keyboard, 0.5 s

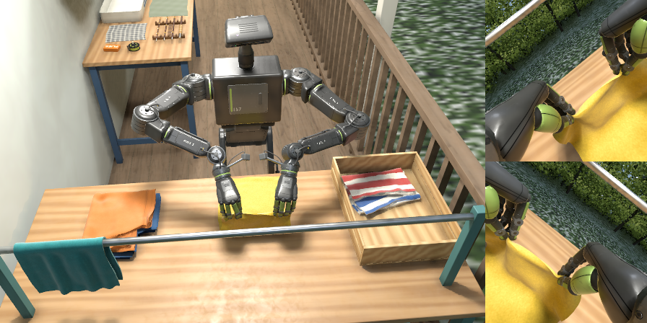R -52 1180 1051, 16 96 -21, 25 -25 -94, 0, tips 16 39 125, 22 51 126, 9 52 126, -13 47 122, -28 49 109. L 92 1184 1061, -14 97 -21, 15 23 96, 0, tips 14 -39 125, 24 -50 126, 5 -51 127, -13 -47 121, -28 -49 110. Base. Camera 2119, -2 66 75, 100 3 0

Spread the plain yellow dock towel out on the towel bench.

R> a1 r1 w3 L> a1 w3 B 4 1 0.0
